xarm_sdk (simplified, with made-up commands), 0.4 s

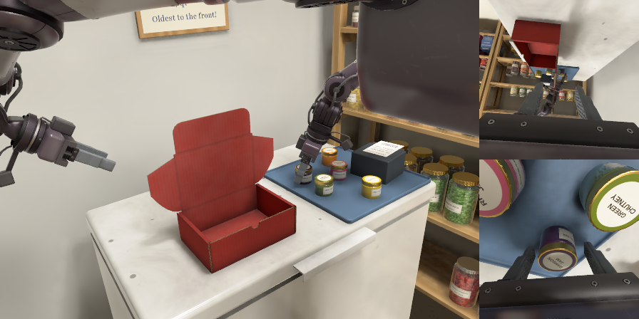R 584 -212 884, 28 20 -94, -59 81 0, 78. L 550 342 1097, -1 -81 -59, 100 0 -1, 50. Base. Camera -151 459 1363, 78 -48 -40, -55 -84 -6
right.set_servo_cartesian([584.2, -211.9, 883.6, 179.9, 20.2, -143.9])
right.set_gripper_position(603)
left.set_servo_cartesian([550.0, 341.8, 1096.6, -178.6, 53.7, 91.4])
left.set_gripper_position(386)
base.move(0.0, 0.0, 0.0)

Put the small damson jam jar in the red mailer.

right.set_servo_cartesian([585.4, -212.5, 884.9, 179.9, 20.2, -143.9])
left.set_servo_cartesian([550.2, 341.8, 1096.5, -178.5, 53.7, 91.5])
base.move(0.0, -0.2, 0.0)
